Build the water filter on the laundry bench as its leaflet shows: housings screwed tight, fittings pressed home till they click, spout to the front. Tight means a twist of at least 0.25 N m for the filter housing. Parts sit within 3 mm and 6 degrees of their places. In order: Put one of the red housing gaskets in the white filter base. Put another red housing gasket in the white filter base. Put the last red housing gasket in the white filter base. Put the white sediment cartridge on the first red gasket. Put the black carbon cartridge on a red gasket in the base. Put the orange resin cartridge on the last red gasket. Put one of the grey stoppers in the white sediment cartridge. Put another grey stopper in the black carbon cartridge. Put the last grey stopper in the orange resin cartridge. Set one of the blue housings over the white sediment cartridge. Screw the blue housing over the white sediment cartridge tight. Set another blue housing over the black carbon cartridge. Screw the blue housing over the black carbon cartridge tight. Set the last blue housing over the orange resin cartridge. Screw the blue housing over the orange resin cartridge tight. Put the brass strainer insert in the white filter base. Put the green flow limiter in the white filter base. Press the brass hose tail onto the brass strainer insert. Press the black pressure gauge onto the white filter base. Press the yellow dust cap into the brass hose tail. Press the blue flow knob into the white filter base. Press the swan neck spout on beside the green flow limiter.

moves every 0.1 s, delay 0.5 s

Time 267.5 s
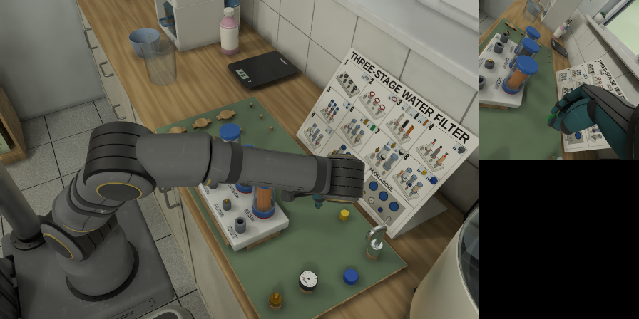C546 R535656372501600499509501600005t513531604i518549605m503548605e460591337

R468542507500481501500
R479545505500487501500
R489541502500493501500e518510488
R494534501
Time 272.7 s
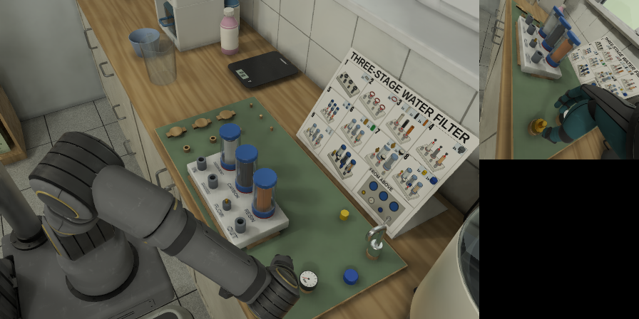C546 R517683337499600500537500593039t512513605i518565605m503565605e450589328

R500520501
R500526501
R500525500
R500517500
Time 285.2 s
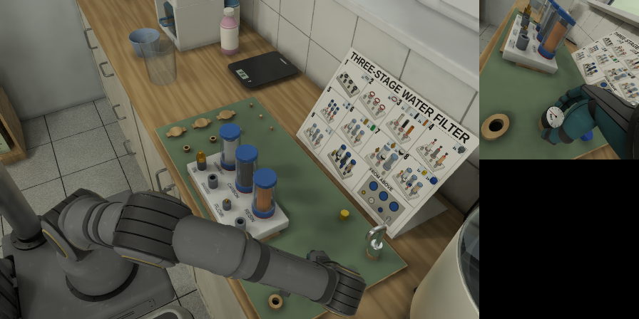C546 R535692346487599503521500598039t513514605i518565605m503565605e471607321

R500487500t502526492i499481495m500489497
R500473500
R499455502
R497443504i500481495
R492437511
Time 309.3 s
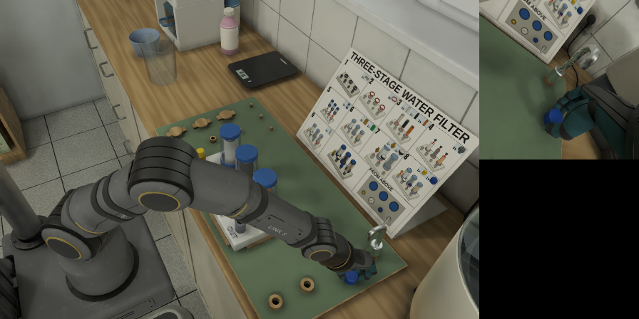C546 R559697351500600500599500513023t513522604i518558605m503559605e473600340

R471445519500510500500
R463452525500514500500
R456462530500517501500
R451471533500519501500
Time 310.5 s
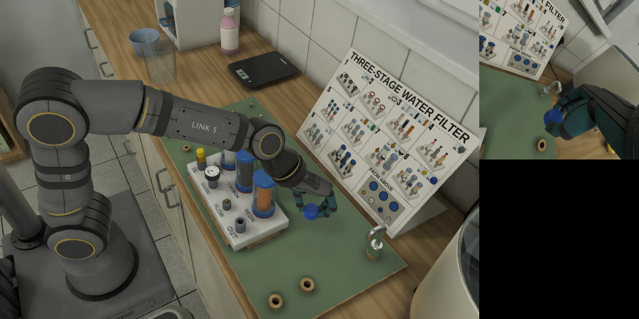C546 R532657368500600500598500480022t513522604i518557605m503558605e435581353

R453515531500517501500
R460527527500515501500
R471538520500512501500
R480544514500508501500
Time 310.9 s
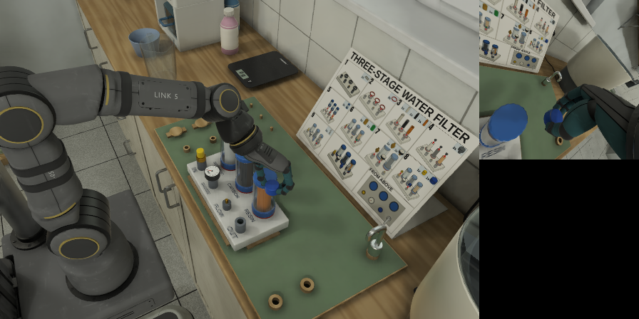C546 R513652380501600501590500457022t513522604i518557605m503558605e424580352

R489547508500505501500
R494547504
R498541501
R500533500
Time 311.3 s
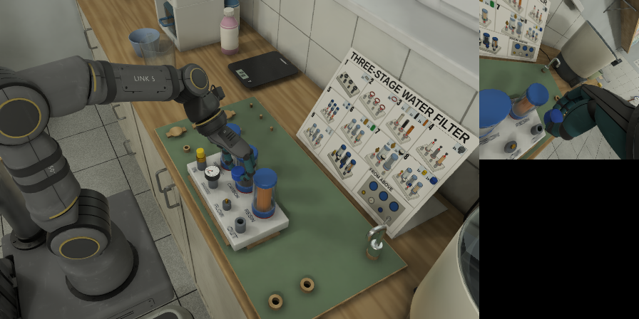C546 R496656391501600500579500439022t513522604i518557605m503558605e421580353

R501520499
hold
hold
hold
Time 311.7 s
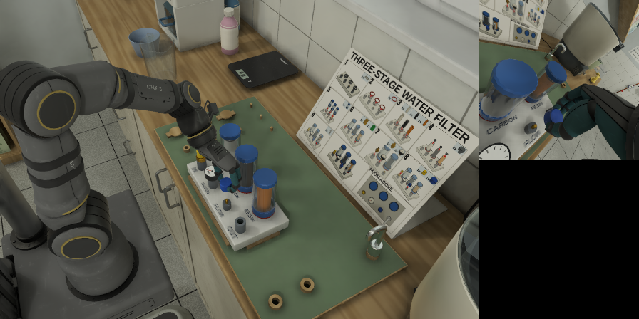C546 R491671395500600500574500433022t513522604i518557605m503558605e432581357

R500500500
hold
R500500501
R501501502
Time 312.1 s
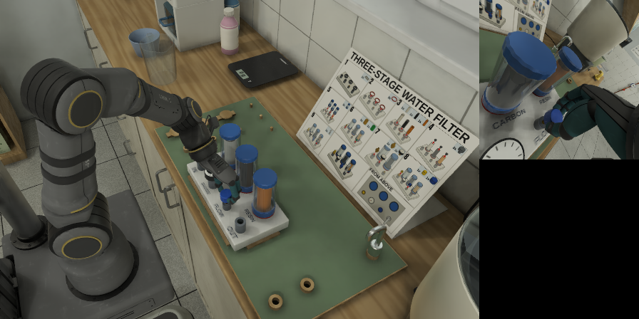C546 R490680395500600500574500433022t513522604i518557605m503558605e438582360

R501504502
R501508501
R501511500
R501511499
R500511499
R500510499
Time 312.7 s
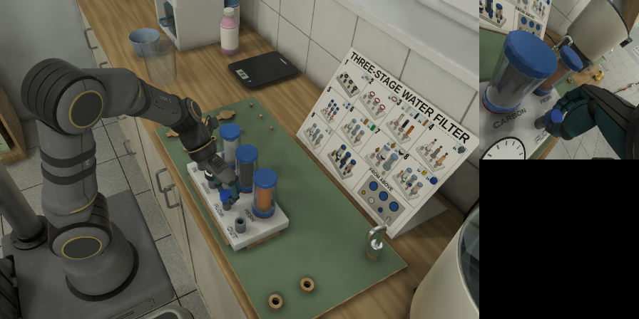C546 R490680395500600500574500433022t513522604i518557605m503558605e438582360

R501507500
hold
R500504500
hold
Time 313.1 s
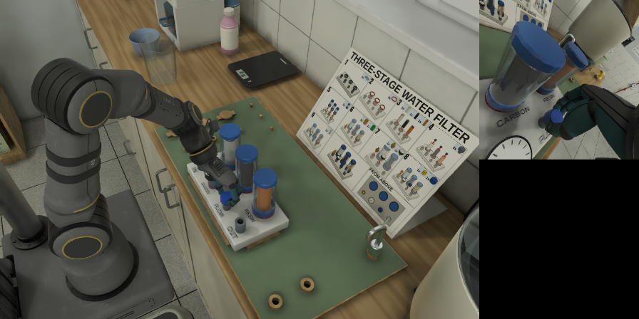C546 R490683396500600500574500433022t513522604i518557605m503558605e441583361

hold
R500500499
R500498499
R500498500
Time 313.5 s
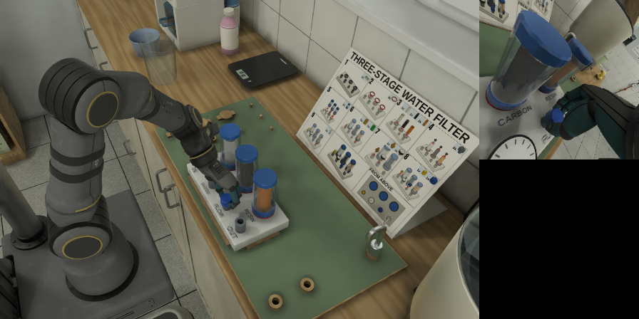C546 R491685396500600500574500433021t513523604i518557605m503557605e443583362

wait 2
Rt502513496i499490497m500494498
Rt501505499i500497499m500498499
Rt500499500i500501500m500501500
Rt500499500i500501500m500501500
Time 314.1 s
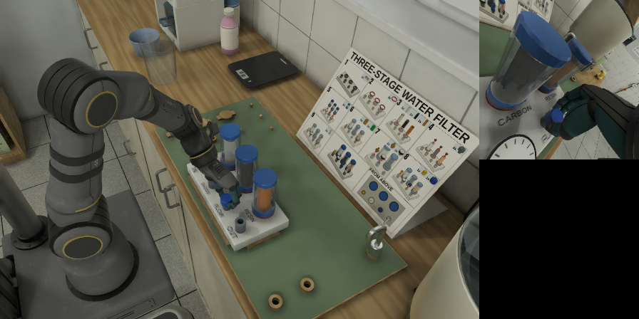C546 R490685396500600500574500433021t513523604i518557605m503558605e442583362

Rt500498500i500501500m500502500
Rt500498500i500502500m500502500
Rt500493500i500505500m500506500
Rt500490500i500511500m500509500
Rt500491500i500508500m500507500
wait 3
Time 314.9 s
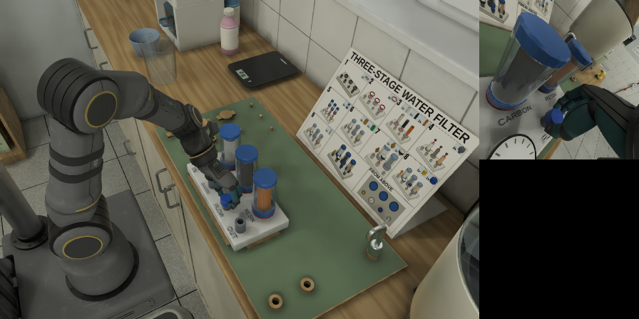C546 R490685396500600500574500433027t513520604i518560605m503560605e442583362

R501498499
R501488498
R502477495
R509473480
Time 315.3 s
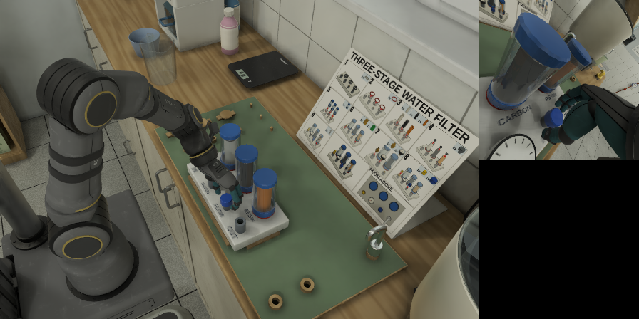C546 R490685396500600500574500433045t513511604i518569605m503569605e442583362

R516476463
R523483449
R525488442
R526490439
R527491438
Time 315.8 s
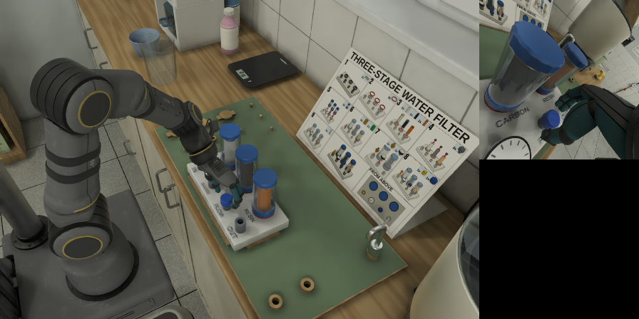C546 R491681395500600500574500433046t513510604i518569605m503569605e439582360

R527491438
R527492439
R526492441
R524494444
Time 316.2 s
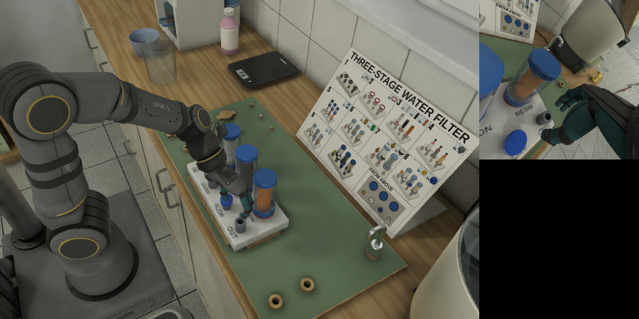C546 R497675381500600500574501433046t513510604i518569605m503569605e429580355

R518502457
R512510472
R506511487
hold
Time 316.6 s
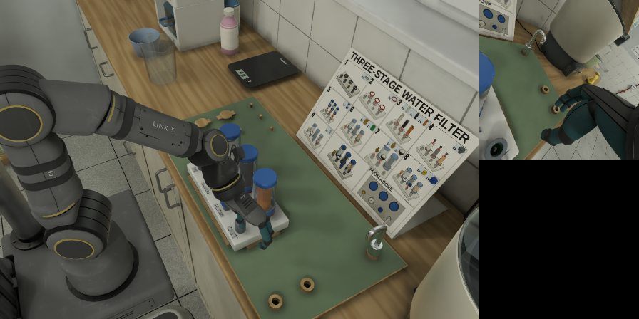C546 R506672360499600501574501433046t513510604i518569605m503569605e425580353

hold
hold
hold
R504501502502500499500
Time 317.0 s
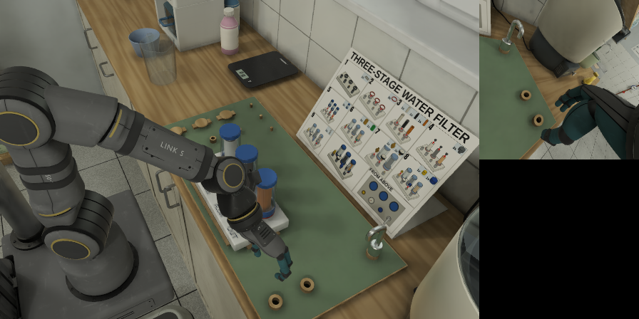C546 R513672344499600500574501433046t513510604i518569605m503569605e428580352

R513505506506499497500
R527510512512497495500
R542514518519495491500
R555516522525494487500
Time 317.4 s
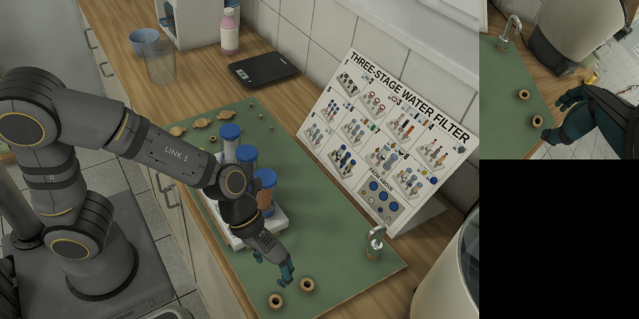C546 R514673343500600500574500433046t513510604i518569605m503569605e429580352

R564517522529495483500
R570515518532495480500
R571513511532496477500
R567509502531497475500
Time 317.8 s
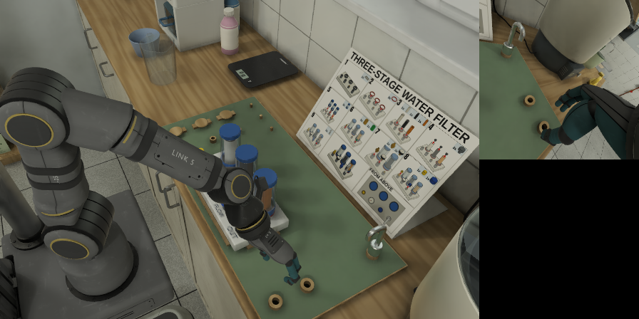C546 R519676346503600509575503434046t513510604i518569605m503569605e432581351

R558506494528499474500
R547504489524500475500e542532485
R536503486519500478500e534529488
R525502487514500483500e526524491
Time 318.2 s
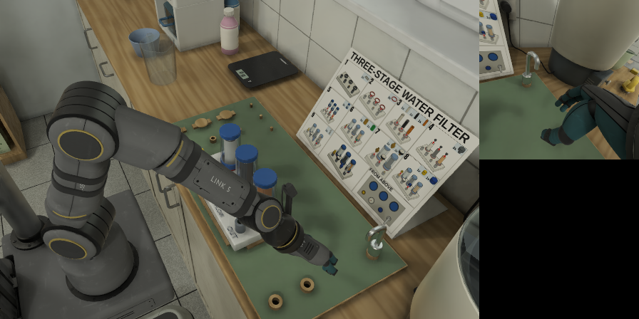C546 R541681355519589542581510442046t513510604i518569605m503569605e449584349

R515501491509501489500
hold
hold
R500500499500500499500
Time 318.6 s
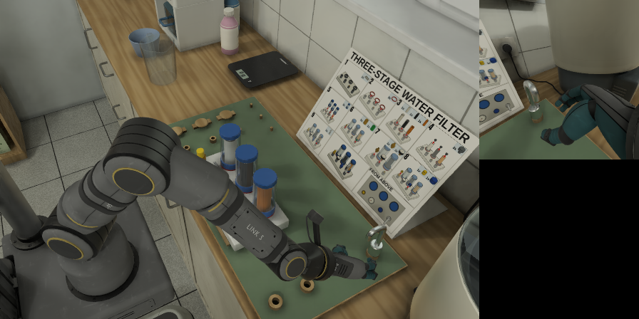C546 R561683354539563567584505446046t513510604i518569605m503569605e466594342

hold
hold
R504504507
R508508514
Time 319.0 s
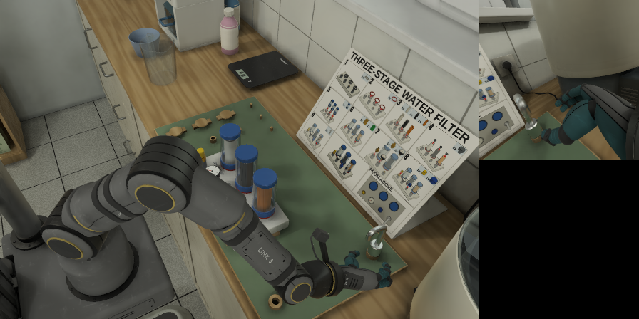C546 R566683351547551573584501446046t513510604i518569605m503569605e473601340

R512512521
R514514522
R515515522
R515515522
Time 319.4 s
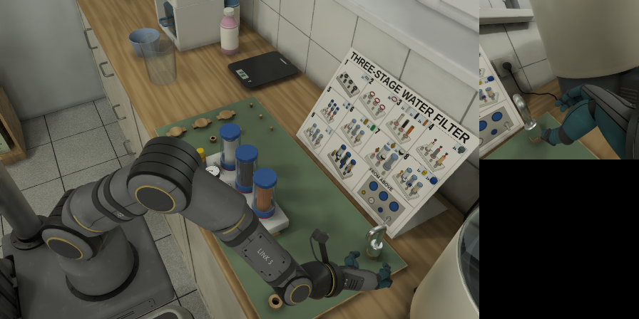C546 R566683351547550573584500446046t513510604i518569605m503569605e473601340

R514514521
R511511518
R507507512
hold
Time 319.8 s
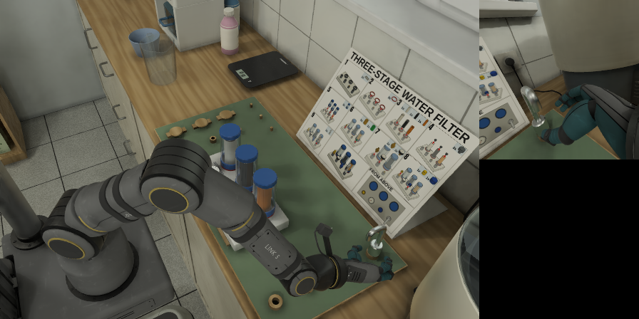C546 R570687358547550573584500446046t513510604i518569605m503569605e476604342

hold
hold
Rt500503500i499497500m500497500
Rt500509500i499492500m500492500
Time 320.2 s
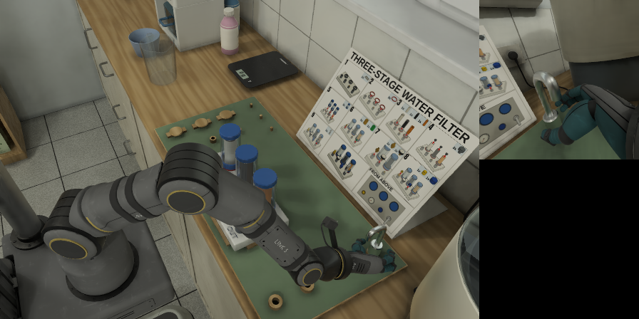C546 R574692365547550573584500446046t513510604i518569605m503569605e481609345

Rt500512500i500488500m500488500
Rt500511500i500488500m500488500
Rt500510500i500489500m500490500
Rt500504499i500496499m501499499
Rt501515496i500492497m501497498
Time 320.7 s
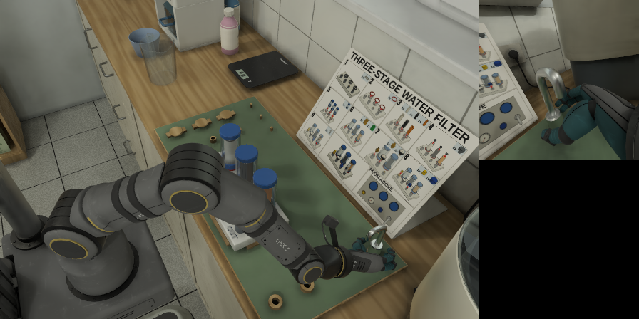C546 R575692365547550573584500446044t513511604i518568605m503567605e481610346

Rt502524490i499486494m501494496
R501498500t502524491m500492497
R501491499t502525491i499483495m500490497
R501483499i500483494
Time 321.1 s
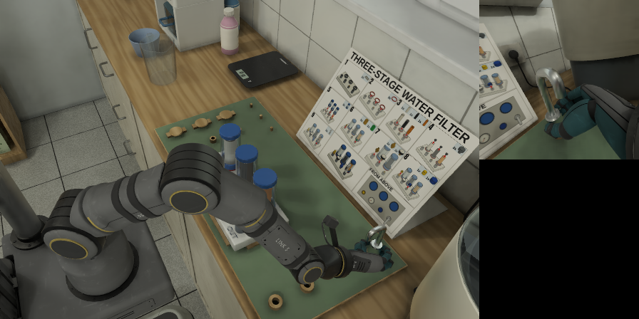C546 R575692365547550573584500446023t513520605i518556606m503557606e481610346

R500478500
R500478500
R500485500
hold
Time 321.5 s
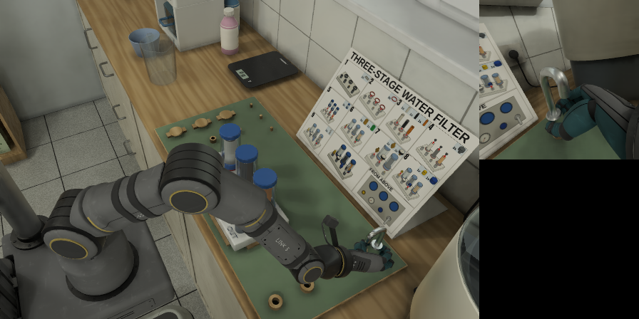C546 R575692365547550573584500446021t513523604i517556605m503557605e481610346

R500497500
hold
hold
B497500500
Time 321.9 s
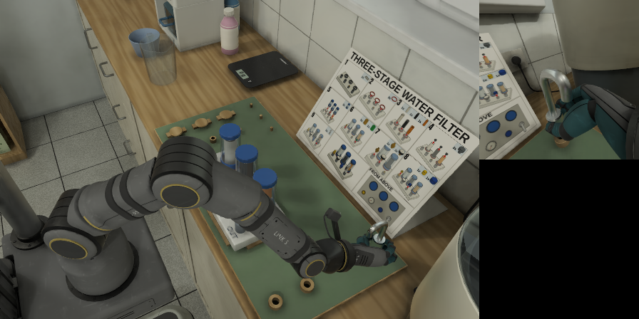C546 R575685365547550573584500446021t512522604i519555605m503557605e479606345

Rt504525491i498484495 B487500500
B472500500
R497497498 B458500500
B448500500
B442500500
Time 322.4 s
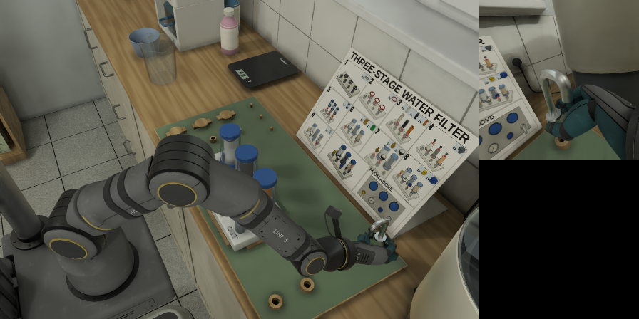C546 R575684365547550573584500446021t512522604i519555605m503557605e478605345

B438500500
B439500500
B443500500
B452500500
